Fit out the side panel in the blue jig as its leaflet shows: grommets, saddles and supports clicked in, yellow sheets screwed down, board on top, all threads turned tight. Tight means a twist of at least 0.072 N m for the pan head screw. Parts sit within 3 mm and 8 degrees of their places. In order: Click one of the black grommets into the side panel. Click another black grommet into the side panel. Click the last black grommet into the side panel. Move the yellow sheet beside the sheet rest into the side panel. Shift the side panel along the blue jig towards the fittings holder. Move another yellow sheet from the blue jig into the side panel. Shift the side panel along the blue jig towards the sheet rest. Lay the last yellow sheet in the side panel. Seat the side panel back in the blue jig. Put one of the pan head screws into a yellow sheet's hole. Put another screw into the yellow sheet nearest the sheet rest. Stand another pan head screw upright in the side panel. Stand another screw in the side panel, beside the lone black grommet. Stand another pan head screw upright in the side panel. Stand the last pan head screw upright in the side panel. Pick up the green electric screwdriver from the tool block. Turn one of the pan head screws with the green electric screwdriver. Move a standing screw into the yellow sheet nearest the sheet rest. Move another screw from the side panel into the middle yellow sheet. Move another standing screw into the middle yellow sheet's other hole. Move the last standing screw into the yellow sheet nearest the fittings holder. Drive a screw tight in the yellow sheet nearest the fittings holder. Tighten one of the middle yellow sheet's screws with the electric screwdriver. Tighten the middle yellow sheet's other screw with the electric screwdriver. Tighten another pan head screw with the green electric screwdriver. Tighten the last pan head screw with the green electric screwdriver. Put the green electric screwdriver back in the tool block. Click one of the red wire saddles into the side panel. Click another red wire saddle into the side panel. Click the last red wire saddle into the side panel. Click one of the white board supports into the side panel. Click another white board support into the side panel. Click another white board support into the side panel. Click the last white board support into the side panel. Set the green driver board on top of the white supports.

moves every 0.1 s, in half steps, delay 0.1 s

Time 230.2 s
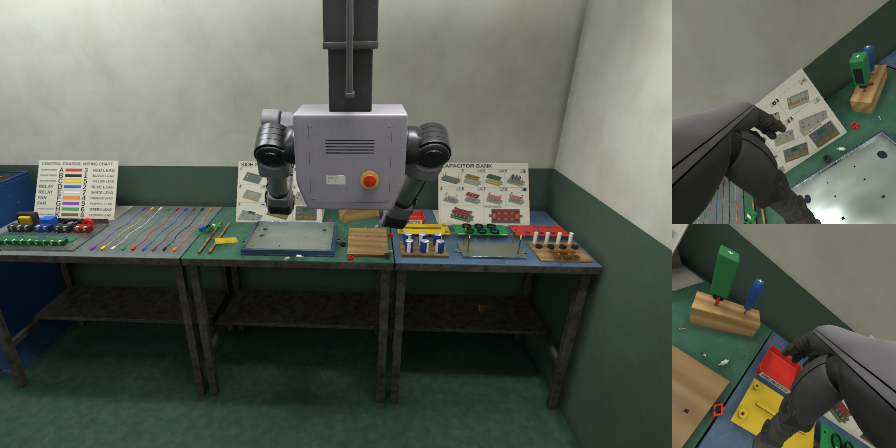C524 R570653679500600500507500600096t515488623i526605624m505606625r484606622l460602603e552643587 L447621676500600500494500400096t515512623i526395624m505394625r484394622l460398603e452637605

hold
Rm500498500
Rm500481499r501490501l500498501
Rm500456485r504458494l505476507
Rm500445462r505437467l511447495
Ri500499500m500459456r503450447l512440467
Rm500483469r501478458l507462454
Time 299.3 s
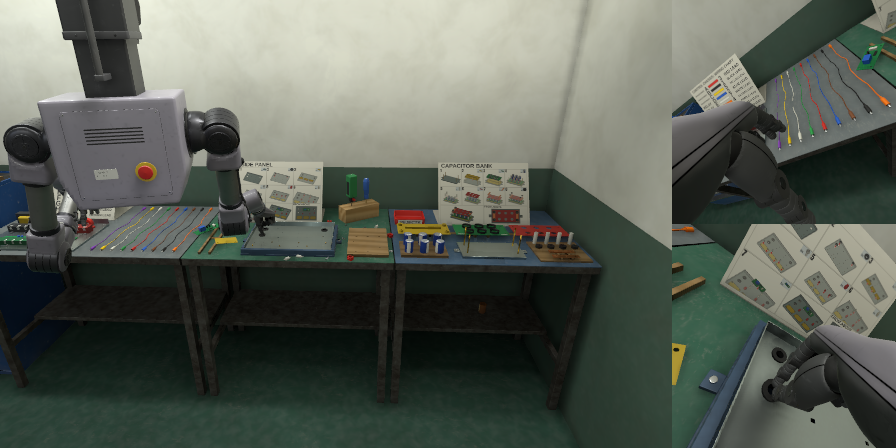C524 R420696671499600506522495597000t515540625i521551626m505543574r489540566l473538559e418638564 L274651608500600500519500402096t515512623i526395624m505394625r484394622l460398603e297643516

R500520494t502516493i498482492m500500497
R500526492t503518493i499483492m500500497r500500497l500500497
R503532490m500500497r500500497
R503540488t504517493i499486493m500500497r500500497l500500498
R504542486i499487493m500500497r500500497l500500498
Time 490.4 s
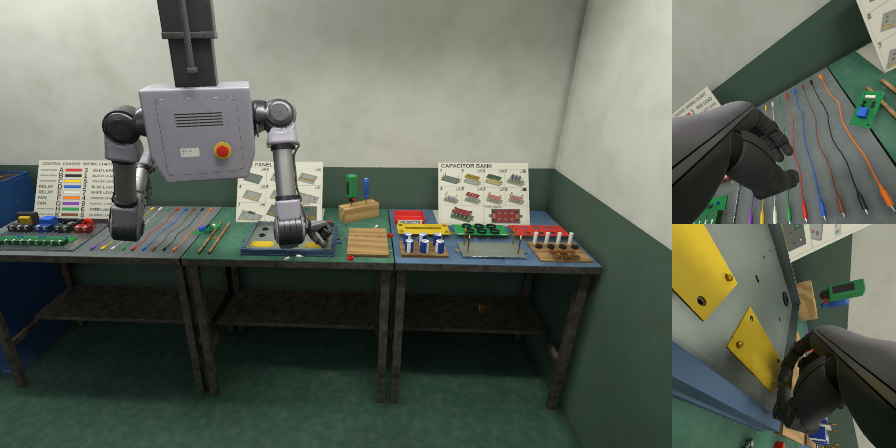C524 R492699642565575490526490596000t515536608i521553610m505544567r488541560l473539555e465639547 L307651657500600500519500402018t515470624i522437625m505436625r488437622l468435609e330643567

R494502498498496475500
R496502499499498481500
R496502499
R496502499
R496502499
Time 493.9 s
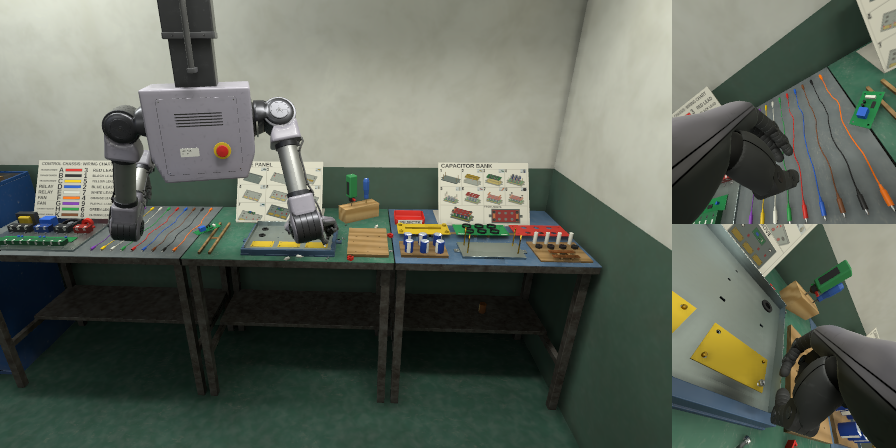C524 R494694640532595501532488594006t516532609i522561610m505543574r489540566l473538559e479632539 L307651657500600500519500402018t515470624i522437625m505436625r488437622l468435609e330643567

hold
R498500501
R499500502500500500500
hold
R505498505499498502500t500498500i500502500
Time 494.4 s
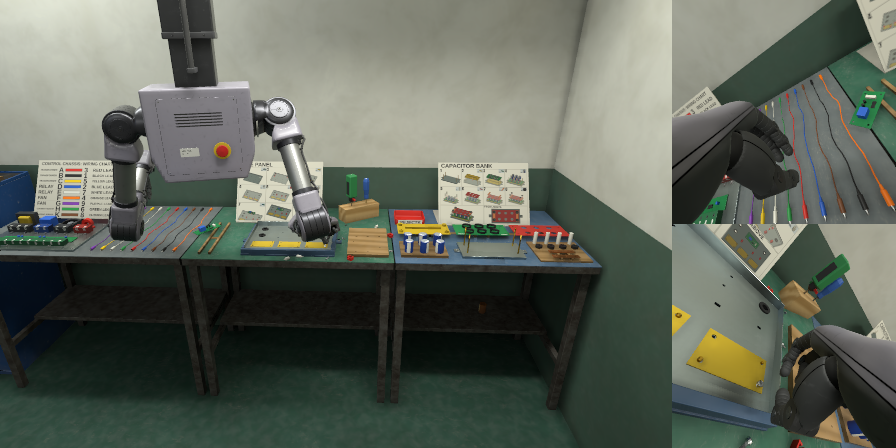C524 R494694640526596502533489594006t516532609i522561609m505543574r489540566l473538559e484630538 L307651658500600500519500402018t515470624i522437625m505436625r488437622l468435609e330643567

R519484536500488508500t500497500i500503500
R539472572500478516500
R551478590499472520500
R549494589497470520500
R545512588496470522500
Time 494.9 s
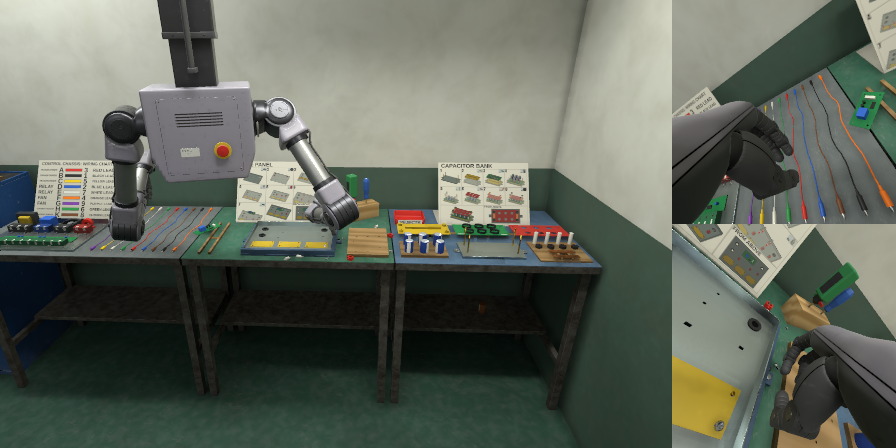C524 R502690656513599505518493598010t516529609i522564609m505543574r489540566l473538559e505625550 L307651658500600500519500402018t515470624i522437625m505436625r488437622l468435609e330643567

R543524581499474520500
R533536562500480516500
R519544536499488510500
R505532514
hold
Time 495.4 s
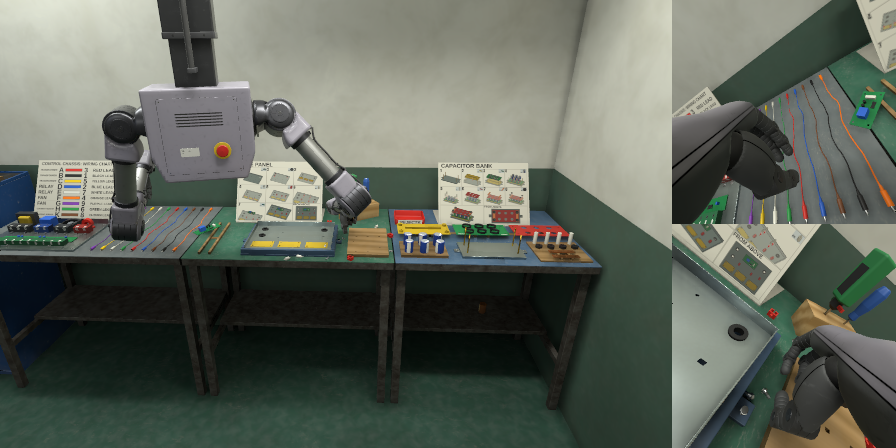C524 R510699673498600504499496600010t516529609i522564609m505543574r489540566l473538559e516623570 L307651658500600500519500402018t515470624i522437625m505436625r488437622l468435609e330643567

hold
hold
R498516499502488501500
R498532501502480499500
R499536502501486498500
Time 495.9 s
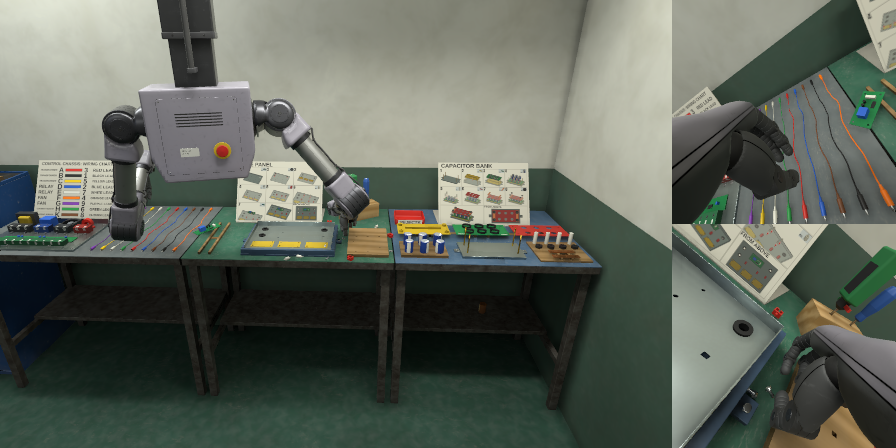C524 R510702673498600505493495600010t516529609i522564609m505543574r489540566l473538559e514624571 L307651657500600500519500402018t515470624i522437625m505436625r488437622l468435609e330643567

R498534499
R499526498
R499518498
hold
Rt500499501
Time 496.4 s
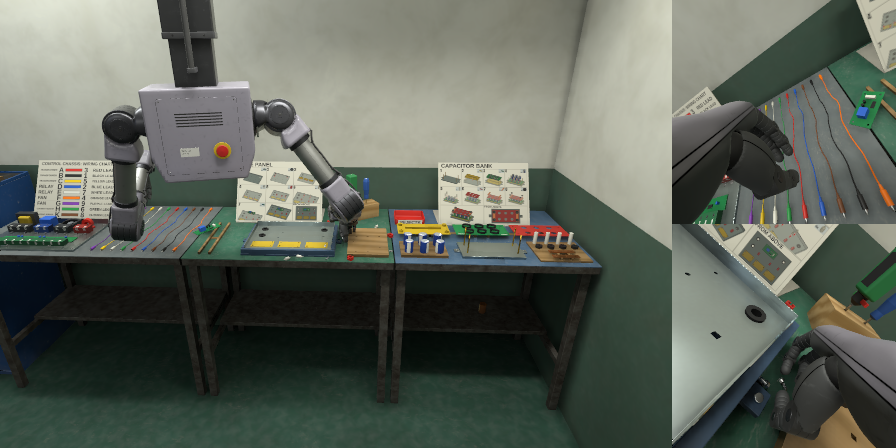C524 R510708673498600505489495599010t516529608i522564609m505543574r489540566l473538559e510628573 L307651657500600500519500402018t515470624i522437625m505436625r488437622l468435609e330643567

Rt500504501i500497500
Rt500506501i500495500
Rt500505501
Ri500495500
Ri500495500
Ri500495500
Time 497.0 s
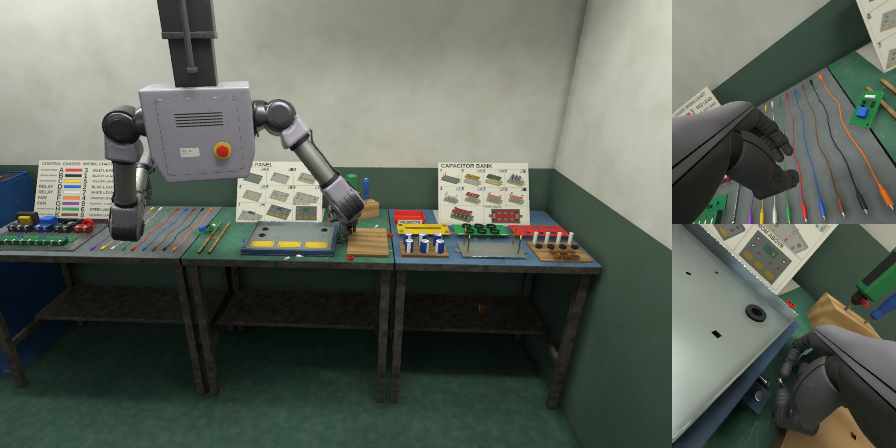C524 R510708672498600504489495599005t516531608i522559609m505543574r489540566l473538559e510628573 L307651657500600500519500402018t515470624i522437625m505436625r488437622l468435609e330643567

Rt500503500i500495500
Rt500503500i500495500
Rt500504501i500496500
Rt500504501i500497500
Rt500504501
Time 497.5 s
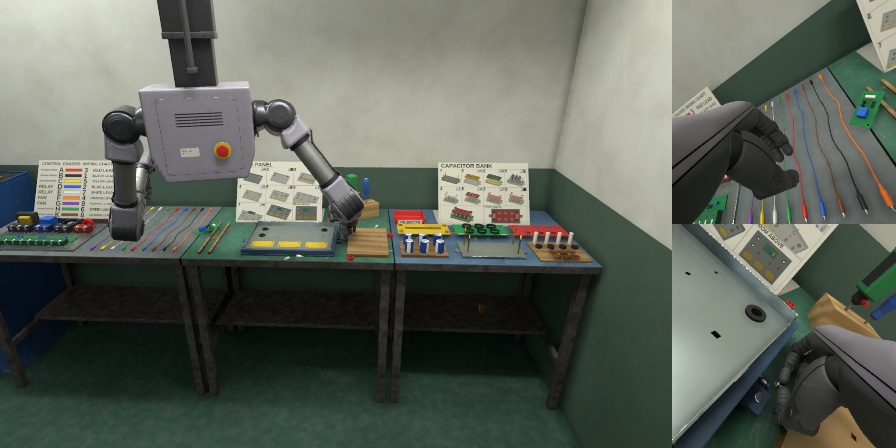C524 R510708673498600505489495599000t516534608i521551609m505543574r489540566l473538559e510628573 L307651657500600500519500402018t515470624i522437625m505436625r488437622l468435609e330643567

Rt500504500
Rt500504500
Rt500501500i500498499
Rt500503499i500496498m500500497r500500498l500500498
Rr500500497
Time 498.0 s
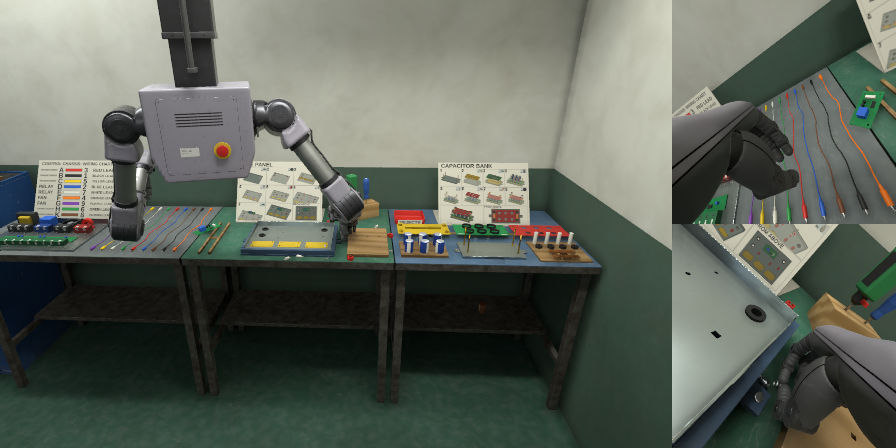C524 R510708673498600505489495599000t516536608i521550609m505543574r489540566l473538559e510628573 L307651657500600500519500402018t515470624i522437625m505436625r488437622l468435609e330643567

Rm500500497l500500497
Ri500496498m500500497r500500497
Rt501504499m500500497r500500497l500500498
Rm500500497l500500498
Rm500500497r500501498
